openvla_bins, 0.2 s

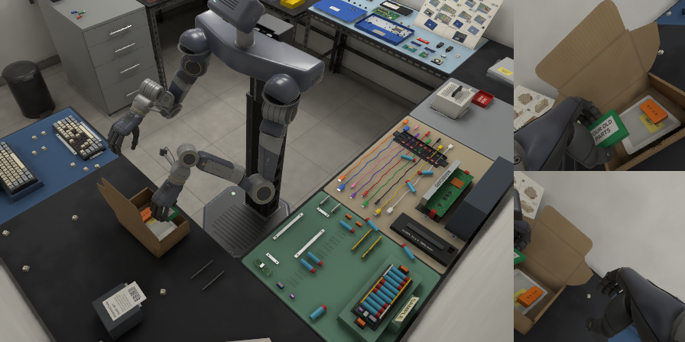R -483 -80 1455, -23 82 52, -55 33 -77, 52, tips 15 14 125, 21 80 125, 4 80 125, -13 81 122, -28 83 109. L -324 138 1397, -4 67 74, 68 -52 52, 49, tips 15 -13 124, 22 -77 125, 4 -77 125, -12 -77 122, -28 -73 109. Base. Camera 2075, 3 -66 -75

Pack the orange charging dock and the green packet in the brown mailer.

128 128 128 128 128 128 139 128 128 128 128 128 128 128 128 128 128 128 128 128 128 128 114 129 132 131 129 125 91 128 128 128 128 128 128 128 128 128 128 128 128 128 128 128 128 128 128
